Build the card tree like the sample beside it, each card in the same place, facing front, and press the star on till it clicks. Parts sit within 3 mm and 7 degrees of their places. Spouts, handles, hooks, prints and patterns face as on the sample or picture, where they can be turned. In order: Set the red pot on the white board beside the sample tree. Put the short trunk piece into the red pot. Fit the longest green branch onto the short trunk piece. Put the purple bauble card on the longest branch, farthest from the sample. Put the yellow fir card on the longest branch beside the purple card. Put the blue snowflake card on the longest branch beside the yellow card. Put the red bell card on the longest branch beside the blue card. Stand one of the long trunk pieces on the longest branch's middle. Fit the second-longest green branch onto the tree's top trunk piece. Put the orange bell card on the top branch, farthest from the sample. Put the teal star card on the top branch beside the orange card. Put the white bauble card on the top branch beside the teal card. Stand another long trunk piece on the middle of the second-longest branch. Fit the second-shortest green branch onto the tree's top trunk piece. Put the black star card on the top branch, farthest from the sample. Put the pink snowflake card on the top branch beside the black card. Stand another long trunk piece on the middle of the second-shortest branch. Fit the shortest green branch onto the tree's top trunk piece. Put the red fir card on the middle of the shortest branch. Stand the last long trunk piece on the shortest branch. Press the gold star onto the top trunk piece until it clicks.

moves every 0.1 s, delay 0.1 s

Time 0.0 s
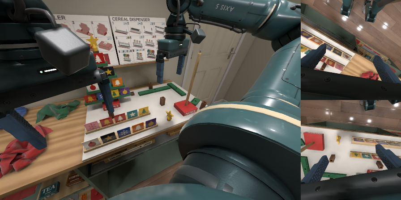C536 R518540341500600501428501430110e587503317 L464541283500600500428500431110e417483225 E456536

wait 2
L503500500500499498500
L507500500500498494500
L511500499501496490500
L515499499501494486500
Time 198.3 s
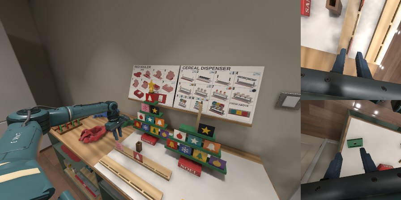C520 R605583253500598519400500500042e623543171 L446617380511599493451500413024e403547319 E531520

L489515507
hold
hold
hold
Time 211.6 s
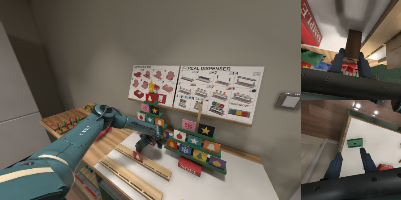C520 R605583253500598519400500500042e622543171 L476630383441573534447498415030e450551338 E531520

hold
L503484500500504500500
L507467499500509500500
L514456497500513499500e487471498
L519453495500515500500
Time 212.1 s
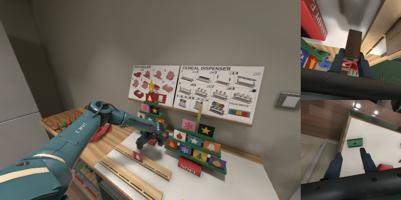C520 R605583253500598519400500500042e623543171 L479619383446574541438498422030e447543337 E531520

L523451494501517500500
L525453493501517500500
L526454492500516500500e498475495
L527454492500516500500e501476495
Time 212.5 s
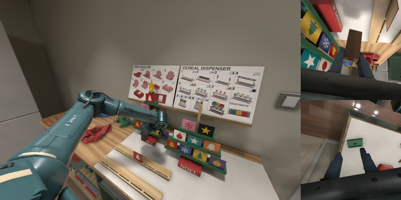C520 R605583253500598519400500500042e623543171 L490599380458574553421498439030e444532335 E531520

L529454491500517500500e500476494
L529455491500517500500
L529456491501517500500
L530455491501518500500
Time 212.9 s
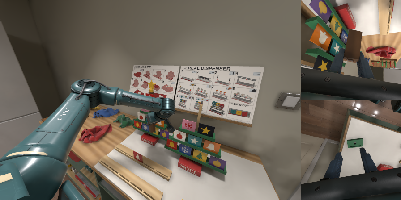C520 R605583253500598519400500500042e622543171 L502579376472574562408498461030e444523333 E531520

L531455491500518500500e504480493
L532456491500517499500e506480492
L533457491500517499500e507482493
L533457490500518500500e508484493
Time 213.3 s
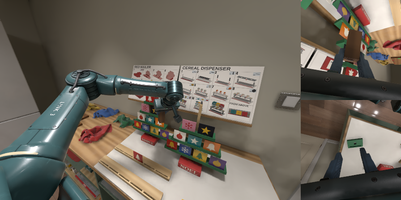C520 R605583253500598519400500500042e622543171 L516561373490574566401499486030e447515330 E531520

L533458490501518500500e509485493
L533458490501518499500e510486493
L534458490500518499500
L535459489500518500500
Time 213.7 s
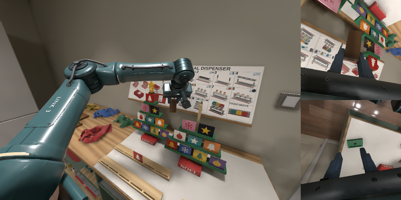C520 R605583253500598519400500500042e623543171 L530543368508574567401499513030e451509327 E531520

L536461489500518500500
L537464490500518499500
L538473490500517499500
L539483491501516500500e523496494
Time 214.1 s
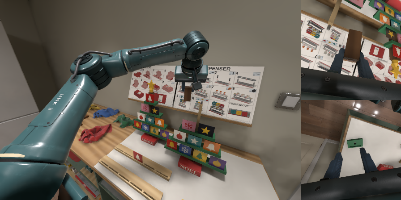C520 R605583253500598519400500500042e623543171 L546528364525575562407500538030e460506325 E531520

L538496493501513500500e524499495
L534504495500509499500
L521506497500505499500
hold
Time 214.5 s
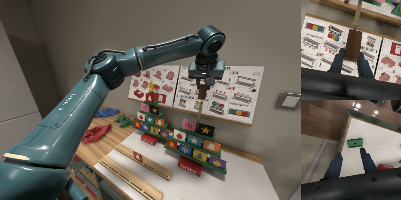C520 R605583253500598519400500500042e622543171 L560528362534574558414500551030e469506323 E531520

hold
L499499500500500500500
L500500500
hold
L499503501501500502500
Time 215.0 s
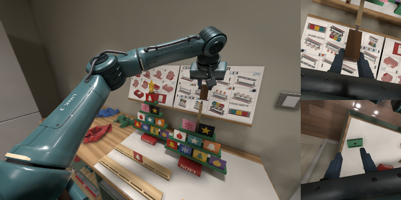C520 R605583253500598519400500500042e622543171 L560528361534574558414500551030e469506323 E531520

L498506501501500503500
L499508501
L499508500500500501500
L500507500
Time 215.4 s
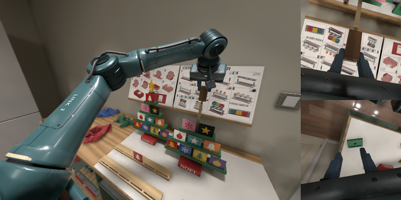C520 R605583253500598519400500500042e622543171 L559530362532575558414497551030e469507324 E531520

L500507500
hold
L500502500
hold
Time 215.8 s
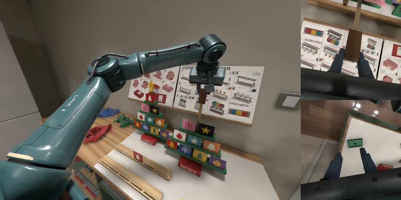C520 R605583253500598519400500500042e623543171 L559533362532575558414497551030e469508324 E531520

hold
L500506500
L500513500
L500521500
L500526500e496507505
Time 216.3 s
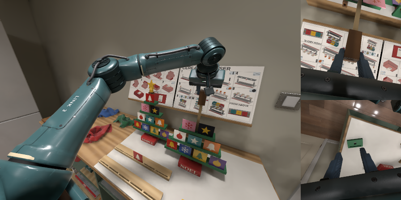C520 R605583253500598519400500500042e622543171 L560536362532575558414497551030e468510326 E531520

L500534500e496510507
L500542500e496513508
L500546500
L500545500
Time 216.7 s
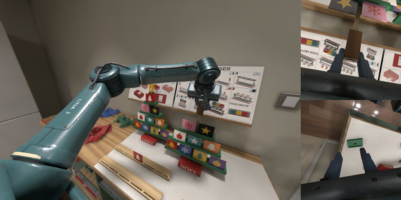C520 R605583253500598519400500500042e622543171 L559552362532575558414497551030e467515329 E531520

L500540500
L500534500
L500525500
L499515500e501503501
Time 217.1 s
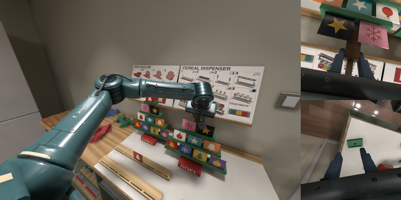C520 R605583253500598519400500500042e622543171 L559569362532575558414497552030e467522332 E531520

L499507500
hold
hold
hold
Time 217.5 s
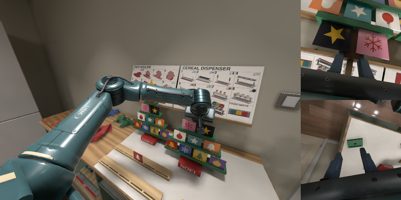C520 R605583253500598519400500500042e622543171 L559571362532575558414497551030e467522332 E531520

E492502
E469508
E435517
E402526
E380532
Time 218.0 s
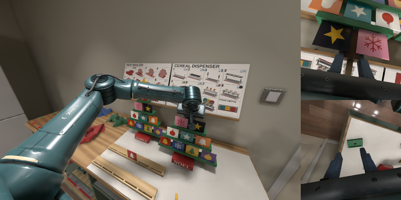C523 R600582270497598519401500484042e630542191 L537570370523575563407497537030e450521325 E522522

E375533
E387530
E415523
hold
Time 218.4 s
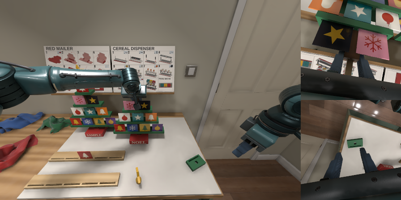C530 R566579314488598515421500438042e630539259 L463567370489575566401497488030e409518290 E493530

hold
hold
hold
hold
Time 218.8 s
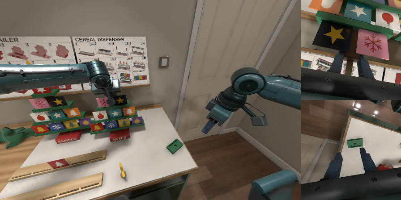C532 R555578321486598514429500429042e626539275 L446566365481575564403497476030e402517278 E486532

hold
hold
L500500500500500500512
hold
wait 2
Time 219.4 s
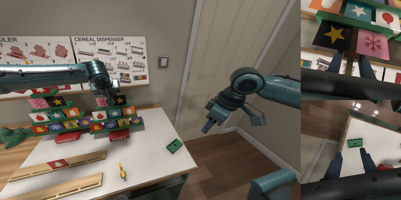C532 R555578321486598514429500429042e626539275 L446566365481575564403497476042e402517278 E486532

R499502501500502500530 L501496497
R495508502501508501500 L503487488
R491514504503514502500 L505478480
R489517505504517502500 L504475476499501500500
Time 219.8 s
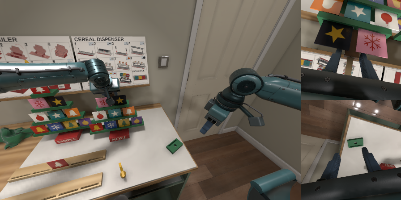C532 R554580322486598516424500435060e625539276 L446563362481575564403497476042e400514276 E486532

R489518505504518502500 L499481473497503500500
R488518506504518502500 L489494468495505499500
R488518506504518502500 L479505462493507498500e468502471
R489518505505518502500 L473511459492508498500e464506466
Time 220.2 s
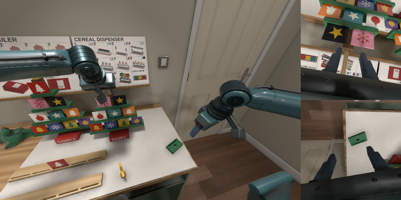C532 R549588324489596525410500457072e623538281 L444557349486578561402497481042e391512267 E486532

R490518505505518501500 L472514458491509499500e465510464
R490518505504518501500 L472516457491509499500e467514462
R489518506504518501500 L472516457490509499500e470516461
R489518505505518501500 L472516456490509500500e474517461
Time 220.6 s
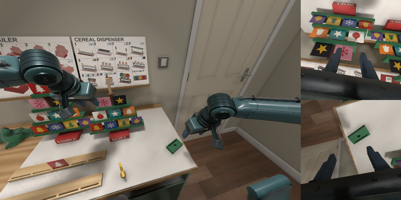C532 R545595326493594532402500479072e620536286 L434562333494585553400498493042e380516255 E486532

R490518505505518500500 L472517456491509500500e477517458
R491518505505519500500 L473517456491508500500
R490517505505519499500 L473517456490508501500
R490517505504518499500e473500528 L472516456490509502500
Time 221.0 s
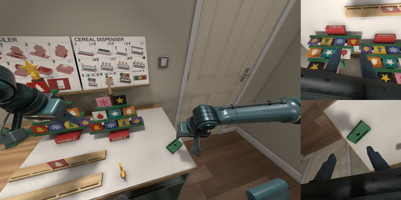C532 R540603329504592540400500510072e609536300 L422570312502592540400499508042e369526233 E486532

R491518505504518499500e470500527 L472516455490509501500
R491518504505518499500e469506525 L471516455490509501500
R490517503505518498500e470510524 L473515458491509502500
R491518503504518498500e467511522 L476514463492508502500
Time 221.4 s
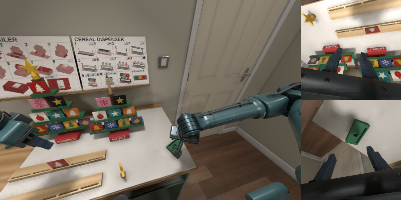C532 R536611331516589543406500535072e596538311 L410576293506596526402500522042e366536214 E486532

R491518504504518498500 L481510472494506502500
R491518503504518498500 L490506485
R491518503504518498500
R491518503503518497500
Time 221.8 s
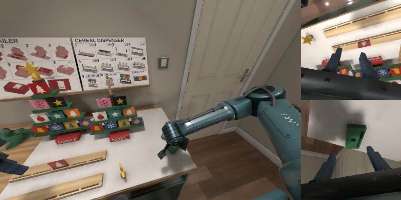C532 R532620333531586542419500559072e583545319 L404581283506598519404500529042e366540207 E486532

R491517502503517497500
R491514502503515497500
R494510501502511498500
R497505500501506499500
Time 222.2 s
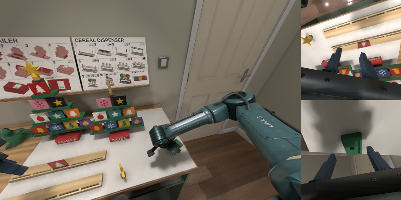C532 R528626334544582536436500577072e572552321 L404581283506598519404500529042e366540207 E486532

R500502500
hold
hold
R505509506501499501500
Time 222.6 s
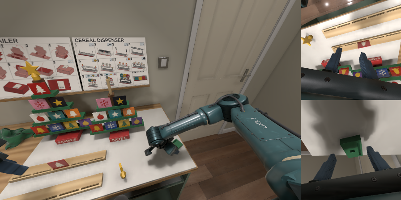C532 R528627334545582535439500579072e571553321 L404581283506598519404500529042e366540207 E486532

R511519512501498501500
R512521511501498501500
R509516507
R505508504
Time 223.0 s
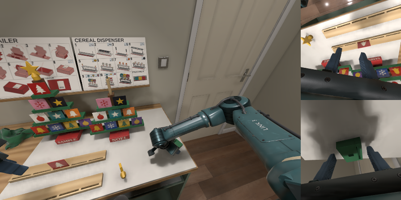C532 R532634338543582537437498578072e575556320 L404581283506598519404500529042e366540207 E486532

hold
hold
R500500500500500500460
R500500500500500500460
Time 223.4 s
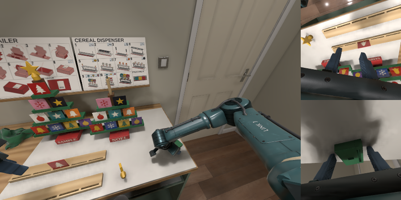C532 R533635338543582537437498577072e575556320 L404581283506598519404500529042e366540207 E486532

R500500500500500500460
R500500500500500500460
R500500500500500500460
R500500500500500500490
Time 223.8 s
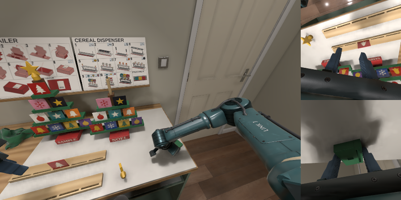C532 R533635338543582537437498577050e575556320 L404581283506598519404500529042e366540207 E486532

R500500500500500500490
R500500500500500500490
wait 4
R500490500500497500500
R501478500500493500500
R504470501500488500500e517478497
R507468502499485500500e521475494
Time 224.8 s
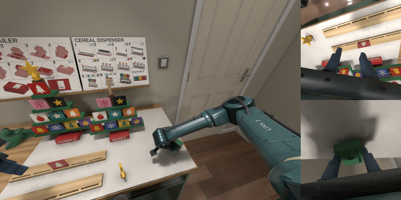C532 R533629338540582541431498573050e579551319 L404581283506598519404500529042e366540207 E486532

R508468502499484500500e524474492
R507468502500483500500
R507469501500483499500
R507469501500483499500
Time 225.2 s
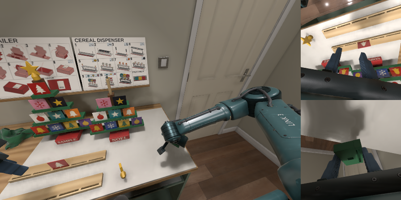C532 R536615339529582549416498554050e590540315 L404581283506598519404500529042e366540207 E486532

R507471501500483500500
R507472501500483500500e528484479
R506473501500483500500e525485478
R506473500500483499500
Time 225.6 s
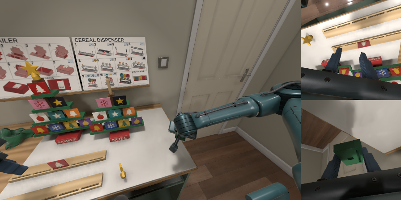C532 R539603339517582555405499530050e602534306 L404581283506598519404500529042e366540207 E486532

R505474500500483499500
R505475501500484500500
R505479501499486500500
R504484500500489500500
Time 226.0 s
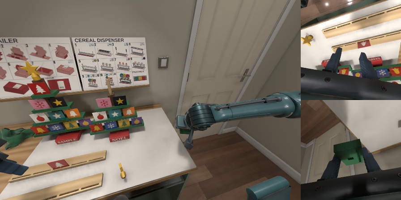C532 R541592339503582557400500507050e613532295 L404581283506598519404500529042e366540207 E486532

R501492500500493500500
R500498500
hold
hold
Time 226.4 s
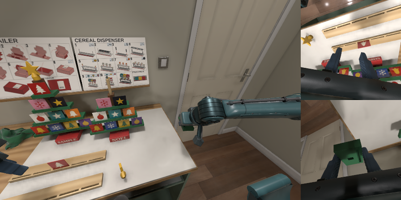C532 R542589339499582557400500498050e615533292 L404581283506598519404500529042e366540207 E486532

hold
hold
B500499502
B499497510
B497493521
